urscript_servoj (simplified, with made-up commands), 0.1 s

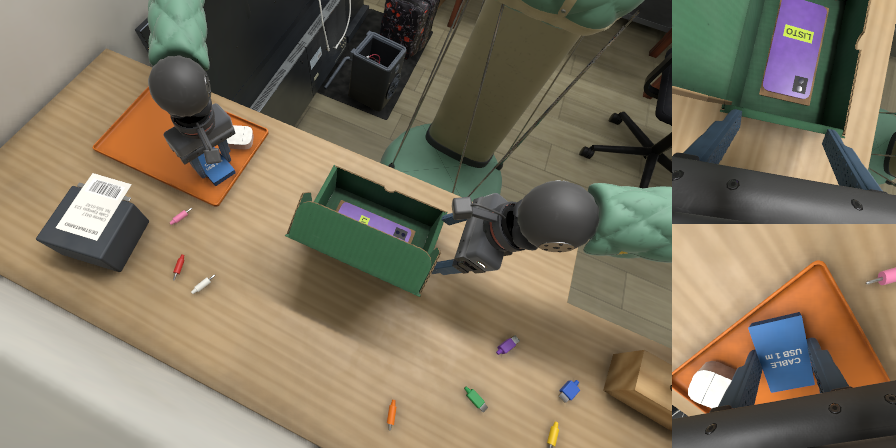R joints 66 60 -81 99 76 -79 -33, 759 -405 19, 0 0 -100, 96 -29 0, 49. L joints 87 44 -107 113 87 -49 -15, 696 61 82, 5 -43 -90, -99 -13 0, 90. Torso joints 739. Base. Camera 1015 1 677, -38 -17 -91, -52 85 6
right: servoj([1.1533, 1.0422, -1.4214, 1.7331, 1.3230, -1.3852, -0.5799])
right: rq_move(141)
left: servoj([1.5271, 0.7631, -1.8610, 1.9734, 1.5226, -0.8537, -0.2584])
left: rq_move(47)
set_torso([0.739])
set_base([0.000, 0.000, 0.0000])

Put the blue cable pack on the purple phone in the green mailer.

right: servoj([1.1574, 1.0437, -1.4188, 1.7363, 1.3267, -1.3912, -0.5794])
right: rq_move(166)
left: servoj([1.5240, 0.7576, -1.8669, 1.9695, 1.5169, -0.8573, -0.2524])
set_base([0.000, 0.000, -0.0002])
